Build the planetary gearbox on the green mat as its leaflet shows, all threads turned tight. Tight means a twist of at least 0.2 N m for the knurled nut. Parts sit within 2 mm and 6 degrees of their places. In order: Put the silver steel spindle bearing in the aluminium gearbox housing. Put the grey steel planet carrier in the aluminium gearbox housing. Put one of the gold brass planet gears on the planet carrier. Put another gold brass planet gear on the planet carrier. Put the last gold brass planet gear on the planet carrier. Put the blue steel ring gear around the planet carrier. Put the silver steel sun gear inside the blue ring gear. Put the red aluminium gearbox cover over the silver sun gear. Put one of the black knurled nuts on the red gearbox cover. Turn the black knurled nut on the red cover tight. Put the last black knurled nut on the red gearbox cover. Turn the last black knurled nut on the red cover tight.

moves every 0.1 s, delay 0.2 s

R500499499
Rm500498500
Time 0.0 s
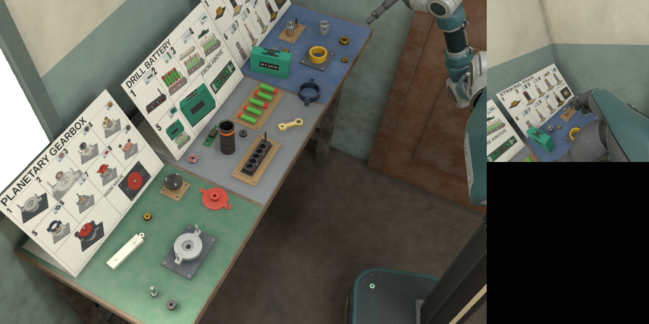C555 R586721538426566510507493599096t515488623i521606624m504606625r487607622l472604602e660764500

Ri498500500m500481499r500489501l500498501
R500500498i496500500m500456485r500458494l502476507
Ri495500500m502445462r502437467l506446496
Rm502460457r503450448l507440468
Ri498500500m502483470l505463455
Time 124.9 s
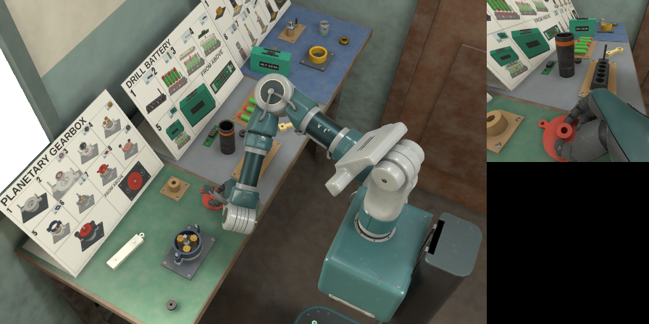C555 R478814442444578529546499589013t516527624i515566626m507543574r490540566l478539559e521731463

Rt500508498i502487498m500500498r500500498l500501499
R501499499t501514496i503483496m500500497r500500497l501500497
R500494498500499500500t500509497i501490497m500500497r500500497l501501497
R500488497500496501500t500508498i500493498m500500497r500500497
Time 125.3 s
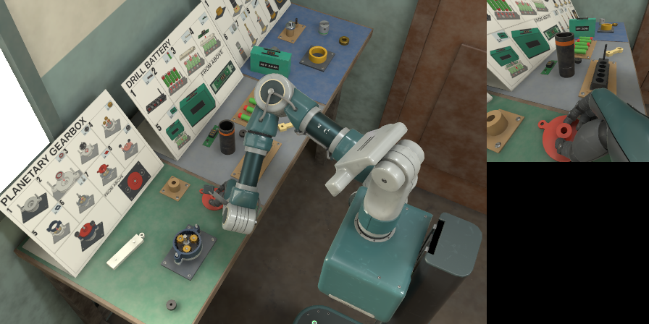C555 R478814442444578529546499589010t516528624i516564626m507543573r490540565l478539559e521731463

R500483496500491501500m500500497r500500497l501501498
R499481494500486500500m500500497r500500497l500500498
R498480492501483500500t502509498i502491498m500500497r500500497l500500498
R497480491501482500500t502511497i502489497m500500497r500501497l500500498
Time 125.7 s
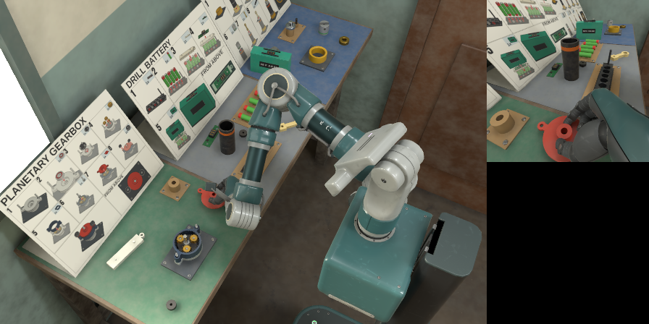C555 R478809441441578524537500593010t515528624i515564626m507543569r490540561l479540555e523728464

R496481489500482500500t502513497i502487496m500500497l500501498
R496481488500482500500t502514496i502486495m500500497r500501498l500501498
R496482486500481500500t502516496i502484495m500501498r500501498
R495483486500481500500t502517495l500501499
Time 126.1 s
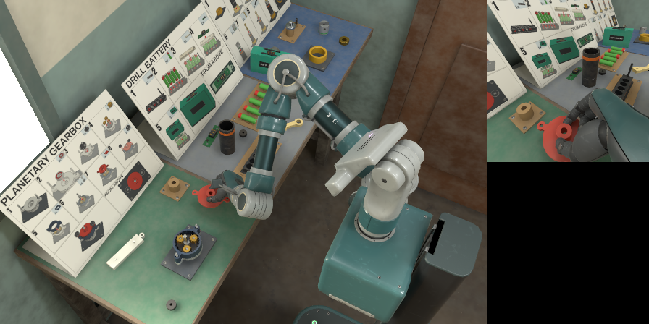C555 R476801436437578508512500599010t515529624i515564626m507544565r490541558l478540553e528719467

R494484485500481500500i502484495m500501499r500501499l500501499e516483505
R494484485500481500500r499501499e516484503
R494485484501481500500
R493486484500482500500
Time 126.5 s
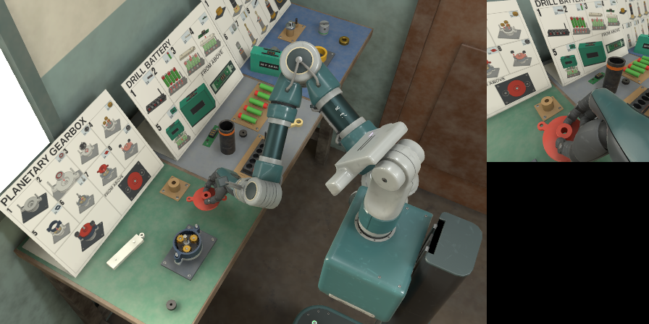C555 R474794430438578490483500599010t515529624i515564625m507545563r490542556l478542551e535712469

R493487482500482500500e517499510
R493487482500481501500e518505513
R493489482500481500500e517505513
R492489482500481500500e515506511
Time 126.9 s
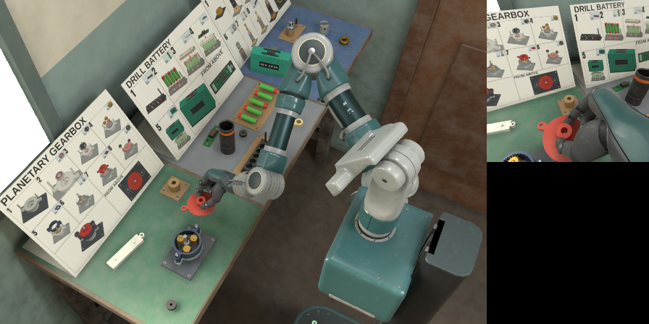C555 R471788422443578474457500590010t515529624i515564625m507545563r489543556l478542551e542708472

R492490481500481500500e513508510
R492491481500482500500e510506508
R491492481500482501500e507506506
R491493480500481501500e504508505
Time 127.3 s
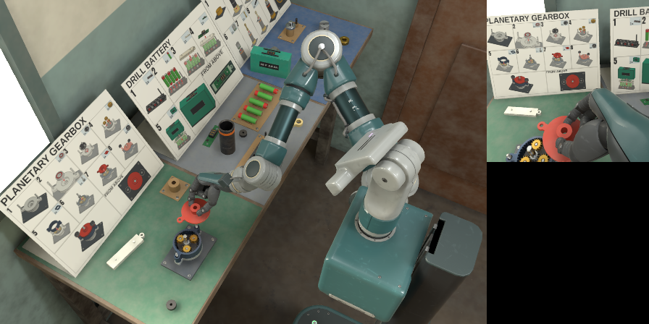C555 R468784414453578459434500575010t515529624i515564625m507545563r489543556l478542551e547710476

R491495479500481500500e501505503
R491498480500482500500
R491502481500483500500e495505500
R493507484500484500500e494511501
